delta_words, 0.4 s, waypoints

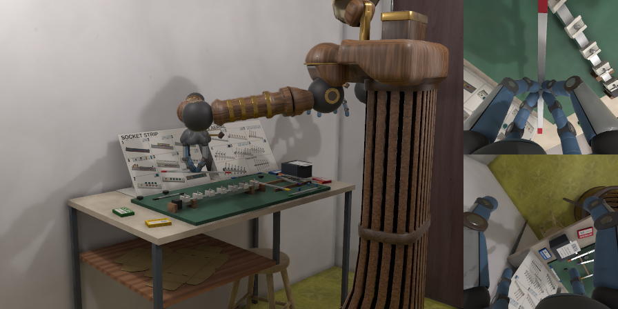R 516 254 2756, 0 100 0, -54 0 -84, 195, tips 0 -110 179, 109 0 179, 0 109 179, -109 0 179. L -154 436 2147, 0 100 0, 70 1 -71, 11, tips 0 16 177, 15 -2 177, 2 -15 177, -15 2 177. Base. Camera 573, 0 17 98, 100 0 0

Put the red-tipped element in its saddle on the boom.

R right 0 tipaway 0 L left 16 down 3 near 111 cw 25 close 11t500497499i495502498m499505497r505498498
